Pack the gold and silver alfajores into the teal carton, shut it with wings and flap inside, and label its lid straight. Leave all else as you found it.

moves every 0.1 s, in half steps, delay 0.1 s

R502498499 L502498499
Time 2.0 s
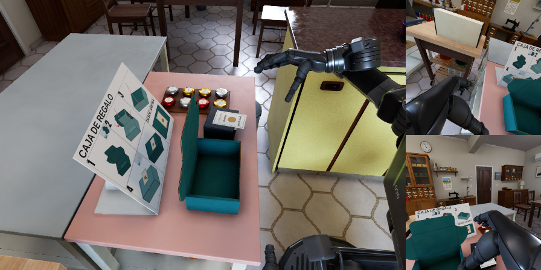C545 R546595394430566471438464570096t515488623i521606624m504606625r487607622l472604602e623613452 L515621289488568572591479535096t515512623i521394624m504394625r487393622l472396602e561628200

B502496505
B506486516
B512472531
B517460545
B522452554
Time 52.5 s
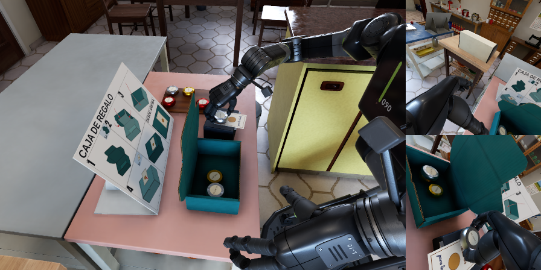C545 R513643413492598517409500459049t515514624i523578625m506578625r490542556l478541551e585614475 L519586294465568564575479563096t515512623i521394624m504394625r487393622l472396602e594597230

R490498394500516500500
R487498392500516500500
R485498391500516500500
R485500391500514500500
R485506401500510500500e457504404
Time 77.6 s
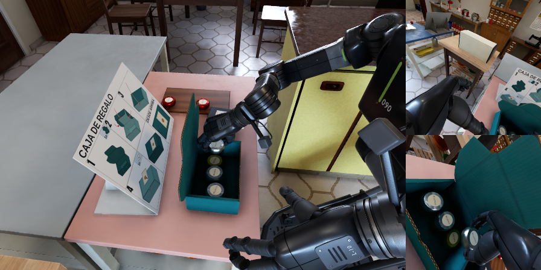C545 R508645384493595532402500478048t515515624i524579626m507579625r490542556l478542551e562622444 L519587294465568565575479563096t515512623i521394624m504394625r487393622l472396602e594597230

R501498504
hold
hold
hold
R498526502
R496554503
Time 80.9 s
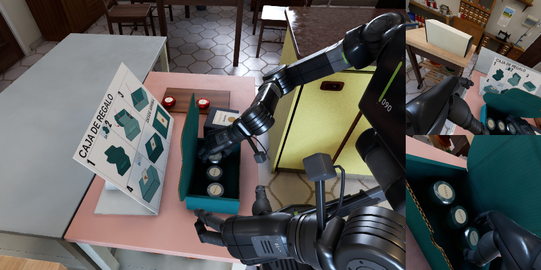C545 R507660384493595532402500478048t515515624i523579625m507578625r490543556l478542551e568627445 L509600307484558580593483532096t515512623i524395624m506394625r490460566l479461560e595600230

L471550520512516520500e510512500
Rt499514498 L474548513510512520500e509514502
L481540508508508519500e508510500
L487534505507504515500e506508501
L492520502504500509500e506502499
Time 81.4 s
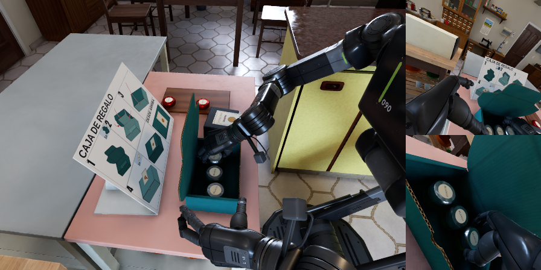C545 R507660384493595532402500478048t514515624i523579625m506579625r490543556l478542551e568627445 L502612311485548586598497518096t515512623i524395624m506394625r490460566l479461560e597603231

L498508500501500504500e502504502
Le502502500
hold
hold
hold
hold
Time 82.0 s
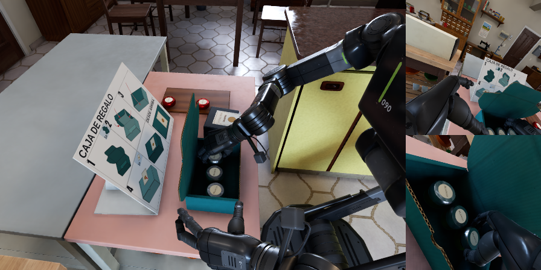C545 R507660384493595532402500478048t514515624i523579625m506579625r490543556l478542551e568627445 L501614311484547587598500518096t515512623i524395624m506394625r490460566l479461560e598604231

hold
L503496504
L503496506
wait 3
Rt501507500i500497500m500496500 Lt500495501i500509501m500506500
Rt500499500i500499500m500499500 Lt500489501i500514501m500511500
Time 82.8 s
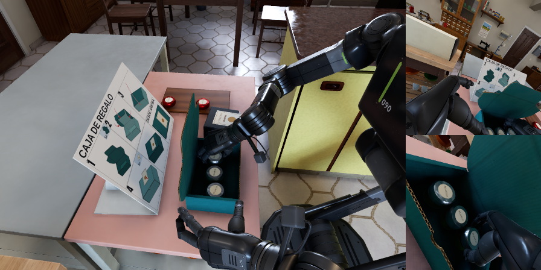C545 R507660384493595532402500478049t514515624i523579625m506579625r490543556l478542551e568627445 L501614312484547587598500518096t515512623i524395624m506394625r490460566l479461560e598604231

Ri500501500m500501500 Lt500489501i500513500m500512500
Rt500499500i500502500m500502500 Lt500487500i500511500m500512500
Rt500499500i500503500m500503500 Lt500488500i500512500m500512500
Rt500498500i500503500m500503500 Lt500488500i500513500m500512500
Rt500496500i500505500m500505500r500500503l501498502 Lt500487500i500512500m500512500
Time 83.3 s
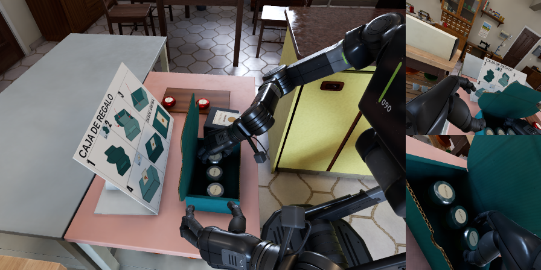C545 R507660384493595532402500478054t514512624i524582625m507581626r490543556l478542551e568627445 L501614312484547587598500518063t515493624i524417625m506413625r490460566l479461560e598604231

Ri500503500r500499503l501497503 Lt500489500i500505500m500512500
Rt501498500r500498507l500498505 Lt500490500i500505500m500505500
Rt501499500r500499504 Lt500498500m500505500
Rl500500503 Lt500497500i500503500m500503500
Rr500500502 Ll500500499
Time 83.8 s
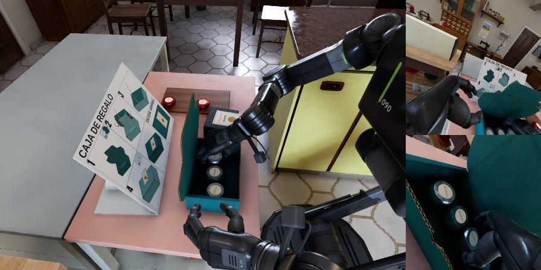C545 R507660384493595532402500478062t515509624i524585625m507586626r490541562l478539556e568627445 L501614312484547587598500518038t515480624i524428625m506426625r490460566l479461560e598604231

Rl501500502 Lt500491498i499505499m500504498r500500498l500500498
Rr500500502 Lt500499500i500501500m500501500r500500499l500500499
R500476502r500500502l501500502 L499498504i500499500
R500436502e478474500 L492500510r500500501l500500501
R502406500496500503500e471466499 L487500515
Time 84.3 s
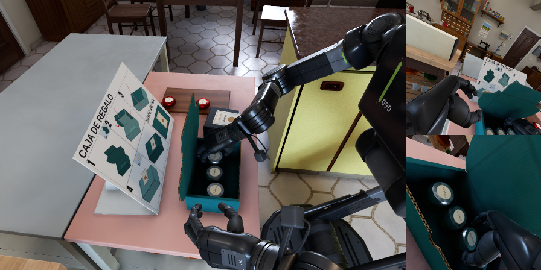C545 R507657384493595532402500478062t515509624i524585625m507586626r490541565l479539559e567627445 L501614312484547587598500518033t515477624i524429625m506429625r490460565l479461559e597604231

R504398499493504505500r500499501e473470499 L485502515
R505404495486506511500e481480498 L487502515
R506408491479508516500e487486498 L487502515
R510410490473512519500e494492499 L487502515
R510412488469512520500e493494495 L487502515
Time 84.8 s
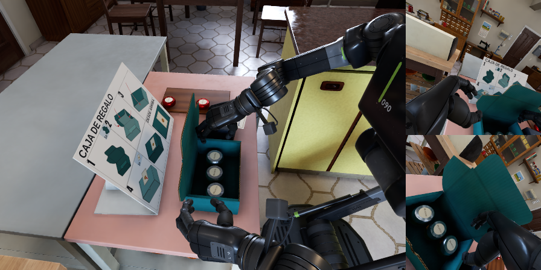C545 R508632382485597520402488484062t515508624i524585625m507586626r490540566l479539559e561620445 L497615315484547587598500518034t515478624i524429625m506429625r490460566l479461560e593607234

R510414488469512520500 L487502515
R510414488470512522500 L487502515500500502500
R509414486470512522500 L487500515
R509414486470512522500 L487502515
R500414488473510519500 L487502515
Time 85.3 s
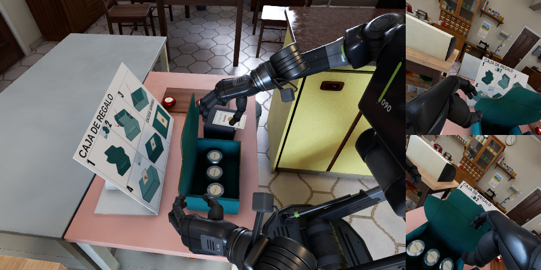C545 R509609377467594496406467501062t515508624i524585625m507586626r490540566l479539559e559619442 L493616319484547587598500518034t515478624i524429625m506429625r490460566l479461560e589610237

R486416489477508517500e475474476 L486502513
R464424493486506511500 L487502515
R442430495493504505500 L487502515
R429450500 L485504515
R423478505498500500500 L484502513
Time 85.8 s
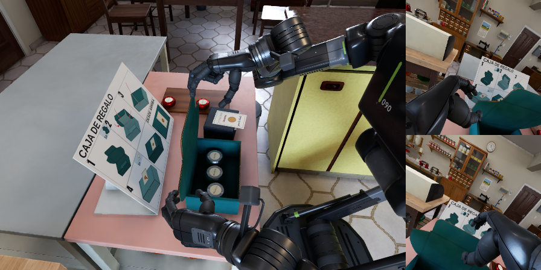C545 R499589374457589485410458512062t515508624i524585625m507586626r490540566l479539559e552612436 L489617322484547587598500518034t515478624i524429625m506429625r490460566l479461560e585612241

R440498508 L490500512
R473502505
L503498504
hold
hold
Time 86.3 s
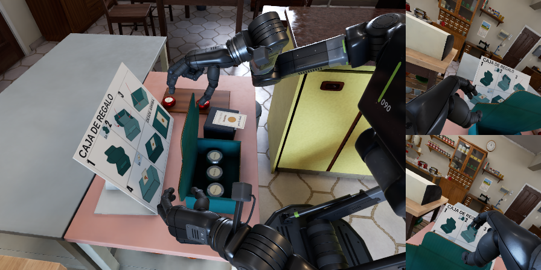C545 R489588375457589485410458512062t515508624i524585625m507586626r490540566l479539559e551609435 L487618324484547587598500518034t515478624i524429625m506429625r490460566l479461560e582613243

R500520502t500504500i500497500m500497500
R501540504t500509500i500491500m500491500
R503544504t500512500i500488500m500488500
R503534504t500511500i500488500m500487499e515518513
R502530502t500510500i500489500m500489499e513514514 L502496502
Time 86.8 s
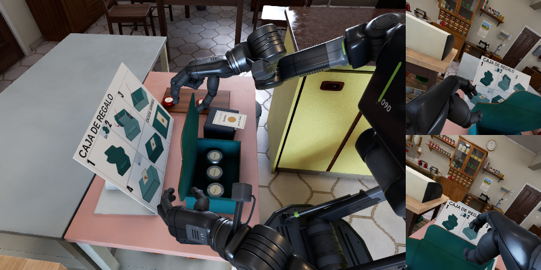C545 R489596375457589485410458512042t515518624i524575625m507576626r490540566l479539559e553614436 L486618324484547587598500518034t515478624i524429625m506429625r490460566l479461560e582613243

R502528502t500508500i500495500m500495500
R502518502t500502500i500496500m500496500
R502504502i500499500m500501500
Rt500503499i500497499m500497499r500500499
Rt500501500i500499500m500499500r500501500
Rt500502500i500499500
Rt500500501m500499501r500500501
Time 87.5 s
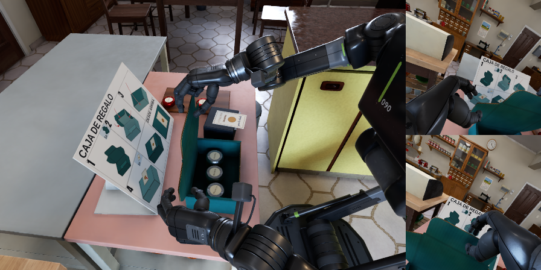C545 R489601375457589485410458512024t515527624i524565625m507566625r490541566l479539559e556616438 L486618324484547587598500518034t515478624i524429625m506429625r490460566l479461560e582613243

Rt500504500i500496500m500496500
Rt500504500i500496500m500495500
Rt500505500i500495500m500495500
Rt500504500i500495500m500495500
Rt500504500i500495500m500495500
Rt500504500i500495500m500495500
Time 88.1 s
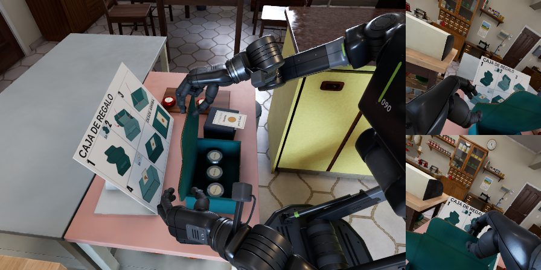C545 R489601375457589485410458512013t515532624i524560625m507560625r490540567l479539559e556616438 L486618324484547587598500518034t515478624i524429625m506429625r490460566l479461560e582613243

Rt500504500i500495500m500495500
Rt500504500i500495500m500495500
Rt500505500i500495500m500495500
Rt500505499i499497499m500498499r500500499
Rt501515494i498492496m499494496r500500497l500501498
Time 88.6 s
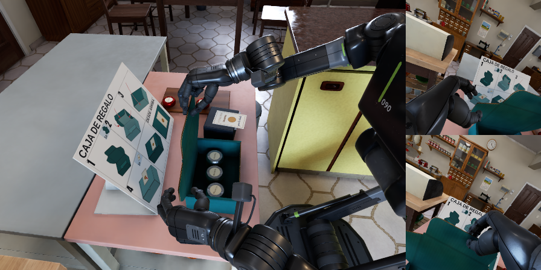C545 R489601375457589485410458512002t515537625i524554626m507553626r490540567l479539559e556616438 L486618324484547587598500518034t515478624i524429625m506429625r490460566l479461560e582613243

Rt503525488i496488493m499490493l500500497
Rt503527487i496487494m499489493r500500497l501500497
R511498502502500510500i497486494m498488493r500500497l501501498
R528502499503500524500t503525489r500500497l501501498
R540508498502500532500i497485494r500500497l500500498
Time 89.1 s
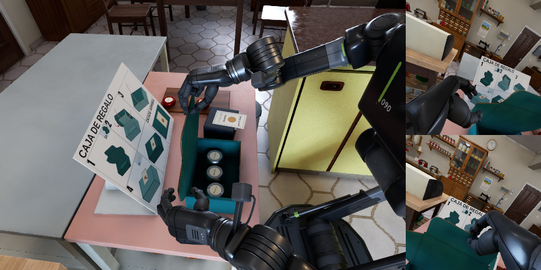C545 R490601375455588485411456512000t515540623i523553625m506552625r490540563l479539556e556617438 L486618324484547587598500518034t515478624i524429625m506429625r490460566l479461560e582613243

R542514498503500536500r500500497l500500498
R540522498505500536500
R536530499505500536500t503524489i497485493m504488493r500501497l500501498
R531540500505502536500e552538529
R525548501505502534500
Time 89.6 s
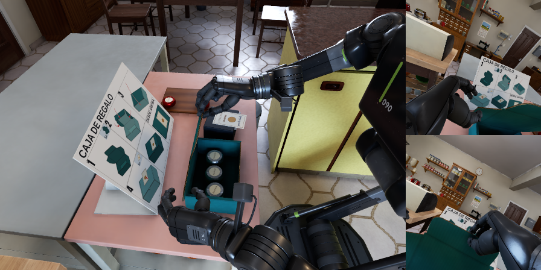C545 R499603373429570487429430509000t515541623i522554626m501552624r490540559l479540553e567626444 L487618324484547587598500518034t515478624i524429625m506429625r490460566l479461560e582613243

R517556503506502531500t503523489i499484493m504487493r500501499l500501499
R509564502506502531500
R501568504504502532500
R496562503505500534500r499501499
R494558503505500534500t503524488i497486494e528514509
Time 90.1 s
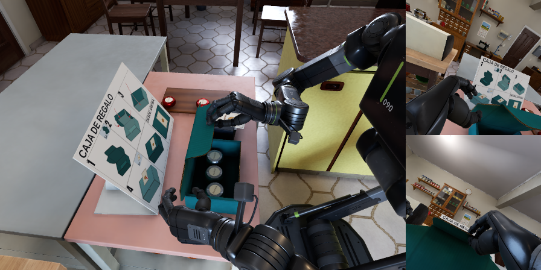C545 R504612373410544491456410506000t515542623i523554626m502555625r490542557l478542551e580635450 L487618324484547587598500518034t515478624i524429625m506429625r490460566l479461560e582613244

R493556503505500534500
R487554505504500532500i498488495r500501499
R478556504504500530500
R473554505503498524500
R469552506501498516500
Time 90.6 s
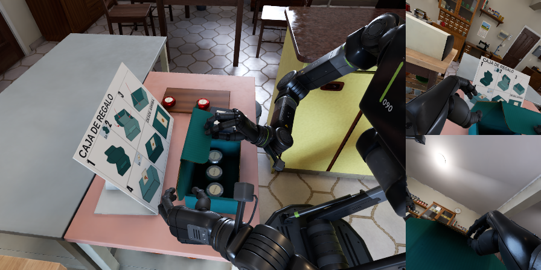C545 R502621373401511493489401501001t515540624i525553625m502557625r490543556l478542551e584637449 L487618324484547587598501518034t515478624i524429625m506429625r490460566l479461560e582613243

R473542505501498504500t503526488i495486494
R484534503
R504516501497498486500
R526492499496498478500
R535470499496498470500
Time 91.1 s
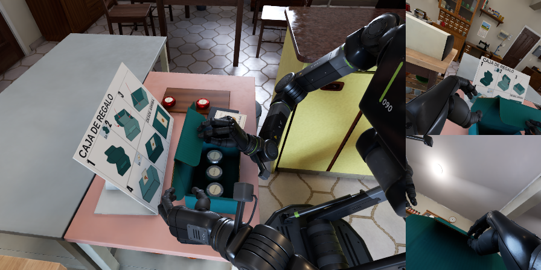C545 R498624374400500493500400500003t514540624i522555626m501560627r490543556l478542551e582637447 L487618324484547587598500518034t515478624i524429625m506429625r490460566l479461560e582613243

R527454501495498466500e510494520
R513446502495500466500
R501446504496500468500i498484493
R496460503497500476500m504486494
R500480502498500488500
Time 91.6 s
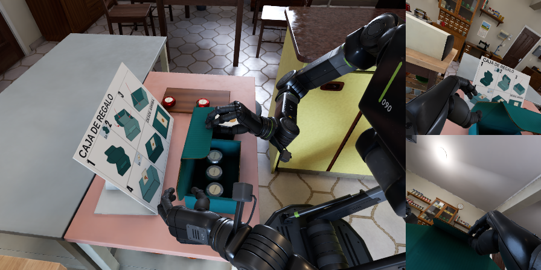C545 R503613373404525492475403503000t515542623i523554626m501555626r490543556l478542551e583637450 L487618324484547587598500518034t515478624i524429625m506429625r490460566l479461560e582613243

hold
R502498500
Rt502523489m498487492
Rt501517492i497488495m498490494
Rt500506498i499496499m500496499
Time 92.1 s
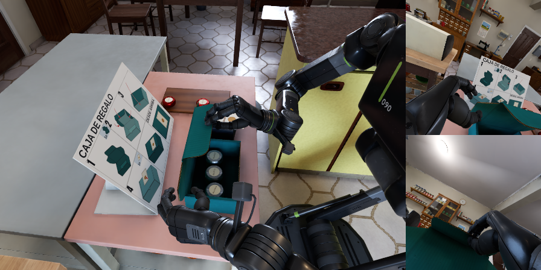C545 R503611373405530492470405504000t516542623i524554626m505554626r490543556l478542551e582636450 L487618324484547587598500518034t515478624i524429625m506429625r490460566l479461560e582613243

Rt500499500i500501500m502500500
Rt500499500i500501500m501501500
Rt500498500i500501499m501502499
Rt500498500i500502500
Rt500494500i500507499m500507499r500499501l500499501
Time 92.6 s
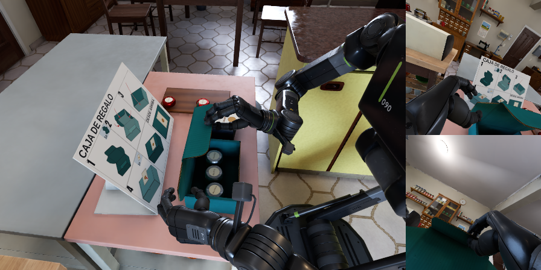C545 R503611373405530492470405504002t516539623i525556626m507557626r490543556l478542551e582636450 L487618324484547587598500518034t515478624i524429625m506429625r490460566l479461560e582613243

Rt500487501i499511500m500511500r500499502l500500503
Rt500484501i499513499m500514499r500498506l501498505
Rt499489501r500499504l500499503
Rm499504500l501498504
Rr500498503
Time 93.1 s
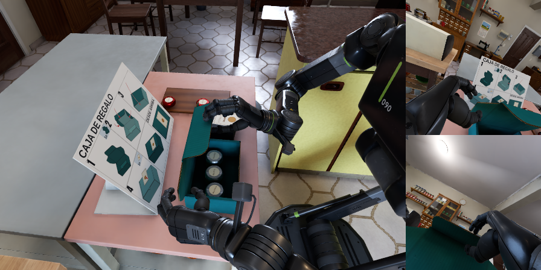C545 R503611373405530492470405504032t515524624i524571625m507571625r490541561l478540556e582636450 L487618324484547587598500518034t515478624i524429625m506429625r490460566l479461560e582613243

R507496503t500499500r500498503l501499503
R527490505r500499503
R551484510498498498500
R551490523490496492500r500501501e524498528
R538498537483494485500r500501501l500500501e526490538
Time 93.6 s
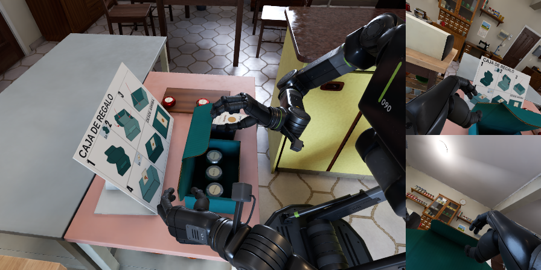C545 R510609374405531490468405505034t515523624i524571625m506571626r490539564l479539559e585637451 L486618324484547587598500518034t515478624i524429625m506429625r490460566l479461560e582613243

R526506548475494478500r500501501e530484547
R521510553473494475500r500500501
R517510554473492475500r500500501
R515510554471492475500
R512512553471492475500
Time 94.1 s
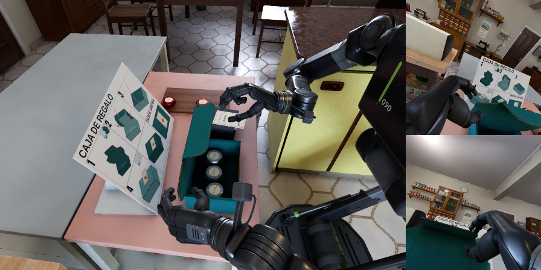C545 R516612386414546475449417523034t515522624i524571625m506571626r490540566l479539560e593632464 L487618324484547587598500518034t515478624i524429625m506429625r490460566l479461560e582613243

R508512549471492475500
R501508549473492475500e526442560
R495508548473492475500e523436555
R488506545473494475500e520434551
R482506542471492475500
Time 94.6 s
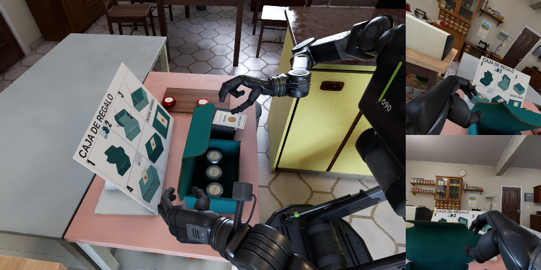C545 R517615398429555456430439538034t515522624i524571625m506571626r490540566l479539560e601619479 L487618324484547587598500518034t515478624i524429625m506429625r490460566l479461560e582613243

R475506539471492475500
R469508541473492475500
R464504537473492475500
R460502536473492475500
R456502535473492475500
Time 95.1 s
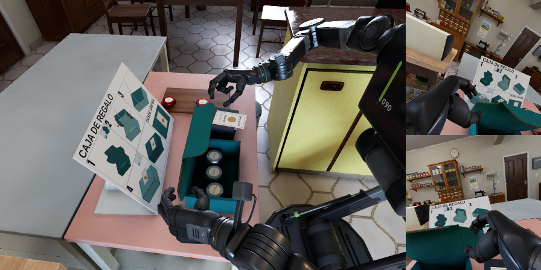C545 R510617408445555437416468545034t515522624i524571625m506571626r490540566l479539560e605603489 L487618324484547587598500518034t515478624i524429625m506429625r490460566l479461560e582613243

R456504535470492473500
R456504535470492473500
R459502532473494477500
R474500521485496485500
R493498505495498495500
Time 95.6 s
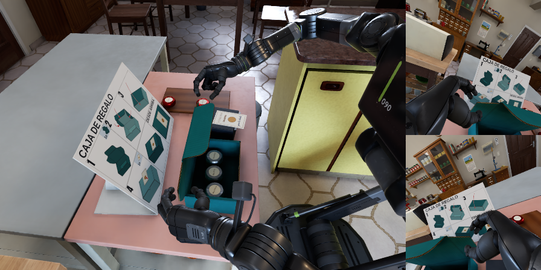C545 R499618416461547421410499543034t515522624i524571625m506571626r490540566l479539560e603594491 L487618324484547587598500518034t515478624i524429625m506429625r490460566l479461560e582613243

R502498498
hold
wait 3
R502498498
hold
R502498498
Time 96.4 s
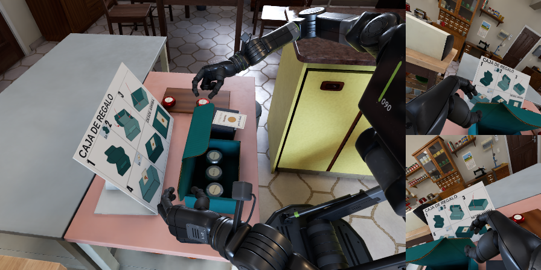C545 R499618417462547420410500543034t515522624i524571625m506571626r490540566l479539560e602594491 L487618324484547587598500518034t515478624i524429625m506429625r490460566l479461560e582613243

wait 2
R493508483t500503500i500499500m500496499 L497508515t500497500i500502500m500503500
R484516469t500505500i500496500m500494499 L492516532t500494500i500504500m500505500
R481518465 L490520541i500504500m500505500
R484516469t500503500i500496500 L490518534500498500500t500499500i500502500m501500500
R488516470i500501500m501500500 L496516531t500495499i500503500m500503499r500500499l500500499
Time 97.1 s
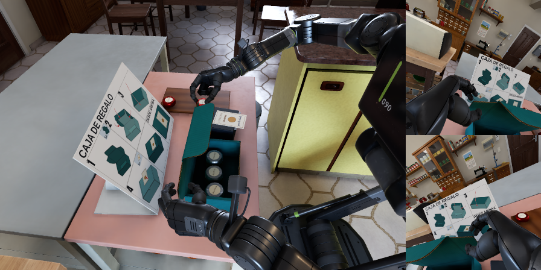C545 R496621412462547420409500543026t515527624i524568625m506566625r490540566l479539560e598600488 L485621330484547587598500518025t515473624i524432625m506433625r490460566l479461560e580616247

R491512473t501507498i500498499m500497499r500500499l500501498 L497514527t500499500i500502500m500501500r500500501l501500500
R495506485t500501499i500501500m500501500r500501500l500501500 L499508516t500496499m500502499r500500499
R499500494t500505499i500497500m500498500r500500499l500500499 Lt501492498i499504499m500504499r500499498l500500498
Rt500509498i499495500m500496499r500500497l501500497 Lt500501500i500501500m500500501r500499500l500500501
Rt501513497i499493499m500494498r500500497l501500497 Li500499500m500499501r500500501l500500501
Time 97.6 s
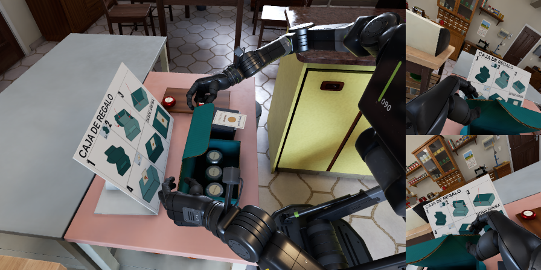C545 R493624407462547420410500543020t515531623i524567625m506565625r490540566l478539559e594605484 L484624335483547587598500518018t515468623i523435625m506436624r490460565l479461559e578619252

Rt500494502i500501501m500502501r500500502l500500501
Ri501503501r500500502l500500502
Rr500500502
Rr500500501l500500501 L501498496
hold
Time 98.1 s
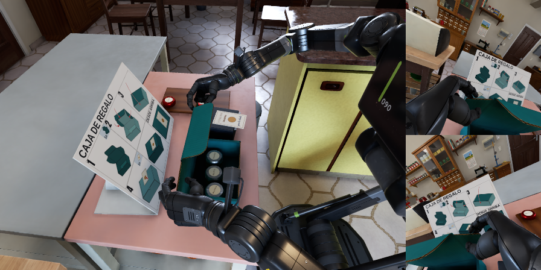C545 R494624407462547420410500543021t515529625i524565625m506565625r490540565l479539559e594605484 L484624335483547587598500519022t515471624i523434625m506435625r490460566l479461560e578619252

hold
hold
Rt500507500i500495500m500495500 Lt500496500i500504500m500505500
hold
Rt500507500i500495500m500495500 Li500504500m500505500
Rt500506500i500494500m500495500 Lt500497500i500504500m500505500
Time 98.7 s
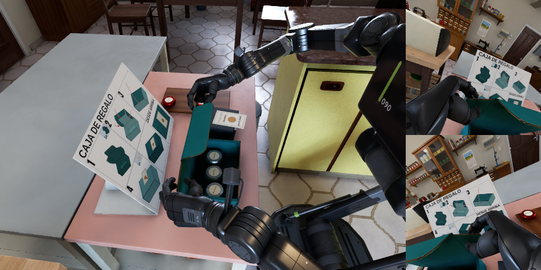C545 R494624407462547420410500543014t515533625i524562626m506561625r490540566l478539559e594605484 L484624335483547587598500519016t515469624i524437625m506439625r490460566l479461560e578619252

Rt500506500i500495500m500495500 Lt500497500i500504500m500505500
Rt500506500i500494500m500495500 Li500504500m500505499
Rt500505500i500494500m500495500 Lt500497500i500504500m500506499
Rt500504499i500498500m500499500 Lt500497500i500504500m500500499
Rt500509497i499498499m500496498r500500499l501500499 Lt500497500i500505500m500499500
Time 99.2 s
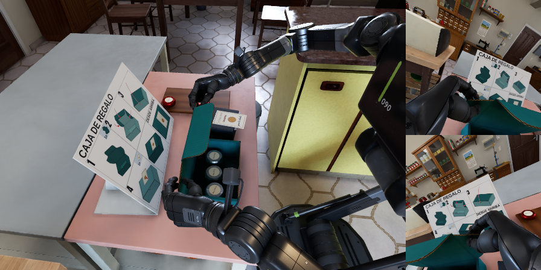C545 R494624407462547420410500543001t515539626i524554626m506556626r490540566l478539559e594605485 L484624335483547587598500519006t515465624i524443625m506445625r490460566l479461560e578619252

Rt501515494i498496497m499494496r500500497l501500497 Lt500496500i500505500
Rt501517494i498494497m499492496 Lt500499500i500500499m500501500
Rt502515494m499492496r500500497l501500497 Lt500495498i499502498m500504498r500500499l500500498
Ri499493498m500491496r500500497l501500498 Lt501490496i498504498m500506497r500500497
Rr500500497l500500498 Lt501488495i499506498m499507497l501500497
